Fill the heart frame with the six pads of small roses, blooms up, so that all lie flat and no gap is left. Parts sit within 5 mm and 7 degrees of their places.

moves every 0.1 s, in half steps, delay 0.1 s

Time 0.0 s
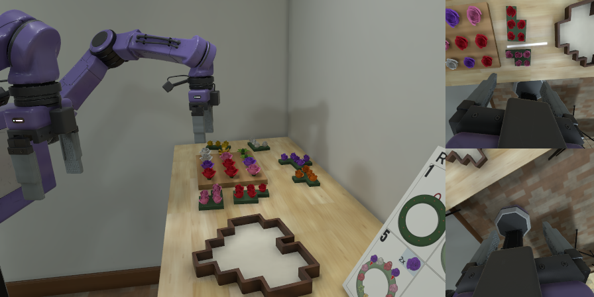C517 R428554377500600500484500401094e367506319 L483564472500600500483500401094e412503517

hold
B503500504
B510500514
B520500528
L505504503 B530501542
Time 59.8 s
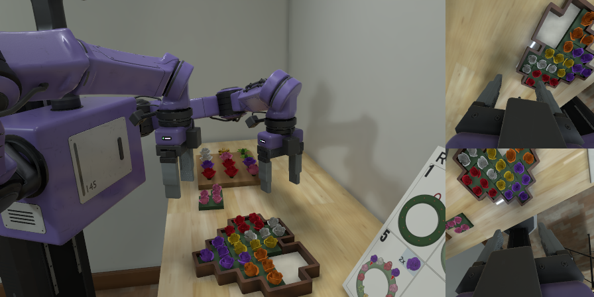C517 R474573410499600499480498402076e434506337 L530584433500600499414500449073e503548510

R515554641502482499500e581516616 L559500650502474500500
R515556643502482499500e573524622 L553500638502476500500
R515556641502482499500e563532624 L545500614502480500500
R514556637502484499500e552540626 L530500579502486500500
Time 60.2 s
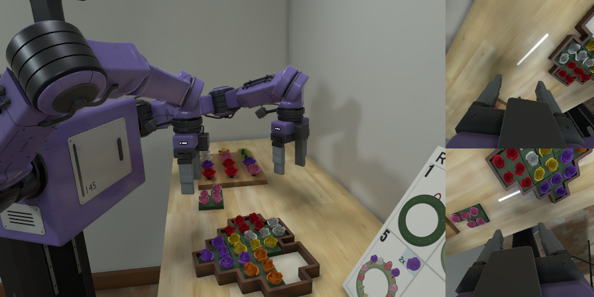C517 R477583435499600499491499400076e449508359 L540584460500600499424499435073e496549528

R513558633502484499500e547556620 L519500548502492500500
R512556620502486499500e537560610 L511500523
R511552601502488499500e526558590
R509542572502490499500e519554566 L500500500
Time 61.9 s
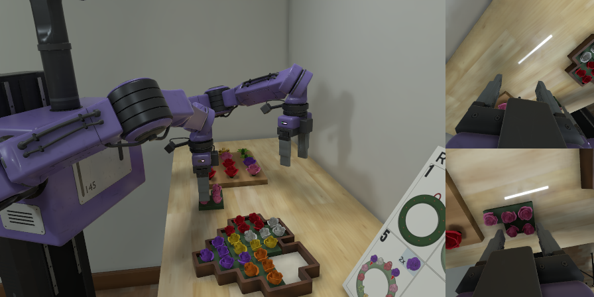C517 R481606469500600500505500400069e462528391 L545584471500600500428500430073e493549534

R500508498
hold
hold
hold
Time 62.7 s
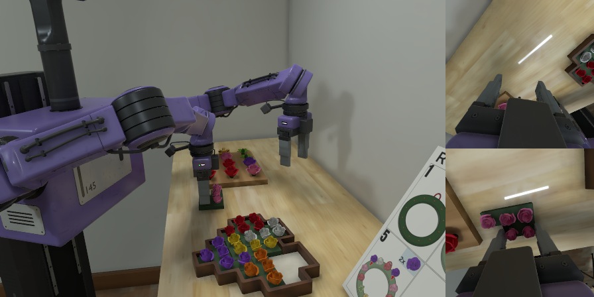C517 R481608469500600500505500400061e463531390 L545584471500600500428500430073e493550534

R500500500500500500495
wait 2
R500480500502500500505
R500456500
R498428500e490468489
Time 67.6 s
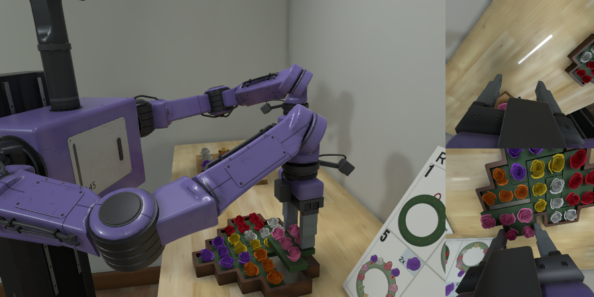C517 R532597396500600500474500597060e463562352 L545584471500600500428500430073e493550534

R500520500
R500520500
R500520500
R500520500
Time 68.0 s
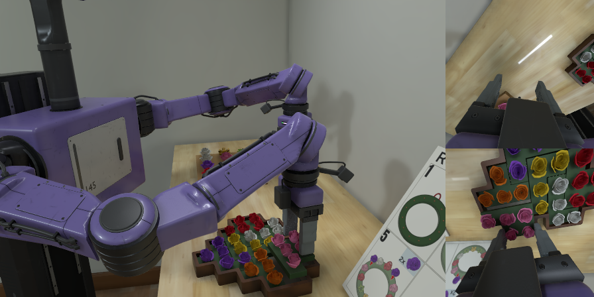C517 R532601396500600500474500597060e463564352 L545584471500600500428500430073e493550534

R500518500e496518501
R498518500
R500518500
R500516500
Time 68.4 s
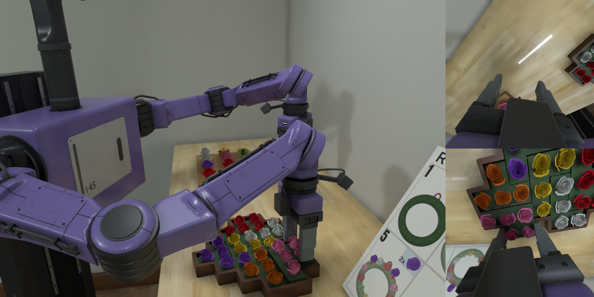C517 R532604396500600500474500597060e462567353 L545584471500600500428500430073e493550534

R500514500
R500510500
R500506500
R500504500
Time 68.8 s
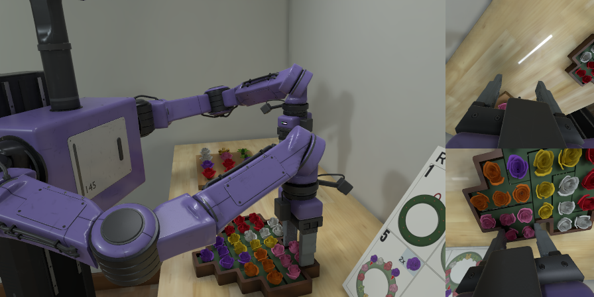C517 R532607396500600500474500597060e462568353 L545584471500600500428500430073e493550534

hold
hold
R500500500500500500513
hold
hold
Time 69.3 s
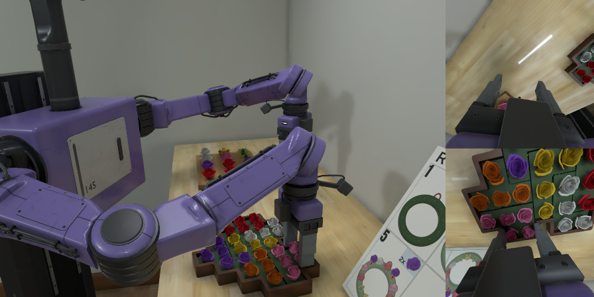C517 R532607396500600500474500597064e462568353 L545584471500600500428500430073e493550534

hold
R498496500
R498476500
R492448498500500500511
R470412495e500454475
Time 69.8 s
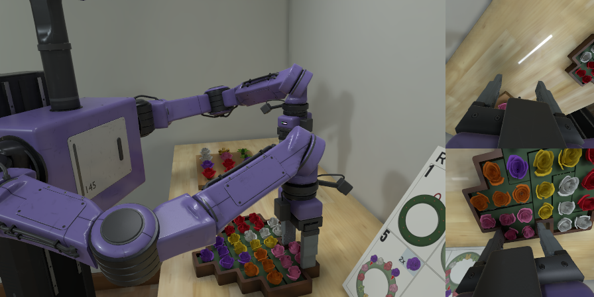C517 R532606396500600500474500597073e462568352 L545584471500600500428500430073e493550534

R447386491498500500514e488438454
R425382488e481430442
R419394487500500500500
R432432490
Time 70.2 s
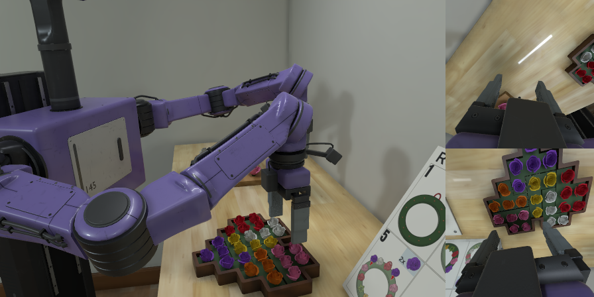C517 R524588395501600500474500597094e461558345 L545584471500600500428500430073e493550534

R456464494
hold
hold
hold
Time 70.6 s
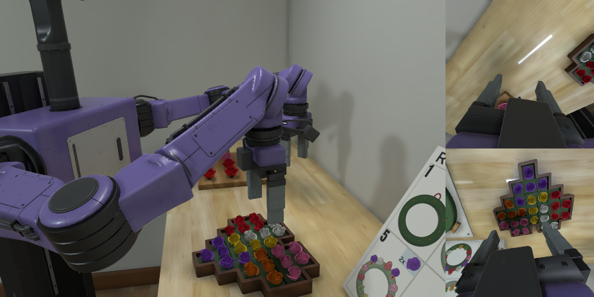C517 R515579394501600500474500597094e457551339 L545584471500600500428500430073e493550534

hold
hold
hold
hold
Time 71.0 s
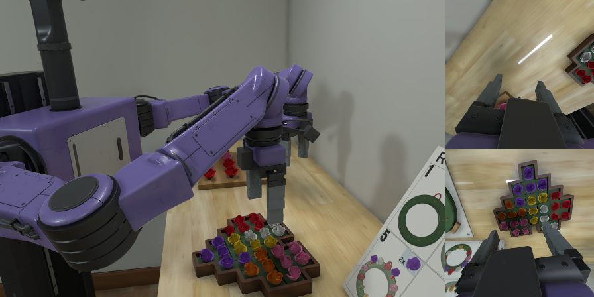C517 R515579394500600500474500597094e457551339 L545584471500600500428500430073e493550534

hold
hold
hold
hold
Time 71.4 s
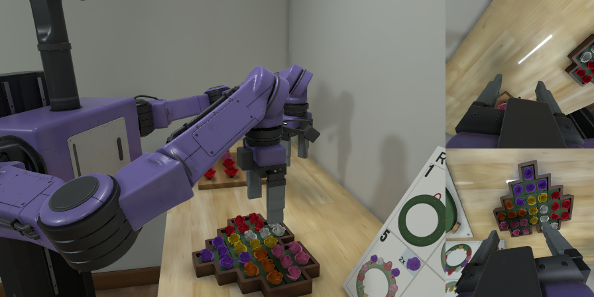C517 R515579394500600500474500597094e457551339 L545584471500600500428500430073e493550534

done
